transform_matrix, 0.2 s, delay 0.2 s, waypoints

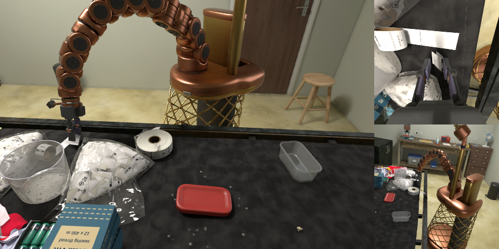R 697 5 39, 20 15 -97, -77 -58 -25, 27. Camera 851 847 608, -55 -61 -57, -75 67 1
matrix: 0.602 -0.772 0.205 0.697 -0.799 -0.582 0.152 0.005 0.002 -0.255 -0.967 0.039; gripper: 0.027

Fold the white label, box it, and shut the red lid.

matrix: 0.602 -0.798 0.009 0.699 -0.798 -0.602 0.005 0.007 0.002 -0.010 -1.000 0.042; gripper: 0.058
